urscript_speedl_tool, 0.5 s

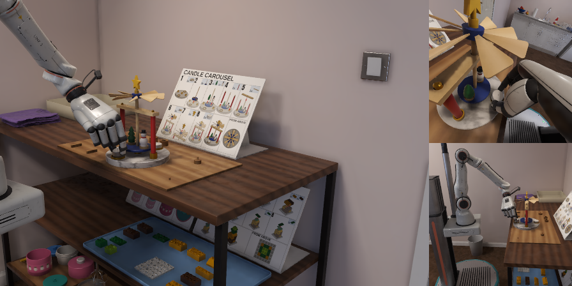R -299 398 1348, 24 94 24, 71 -1 -70, 18, tips 23 39 176, 21 92 178, 9 64 89, -14 61 80, -31 59 73. Base. Camera 456, 1 27 96, 100 -3 0

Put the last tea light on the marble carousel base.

speedl(in_tool([-0.014, 0.000, 0.011, 0.00, 0.00, 0.00]), a=5)
rq_move(250)
set_thumb([0.000, 0.000, 0.000])
set_index([0.000, 0.000, 0.000])
set_middle([0.000, 0.000, 0.000])
set_ring([0.000, 0.000, 0.000])
set_little([0.000, 0.000, 0.000])
set_base([0.000, 0.000, 0.000])
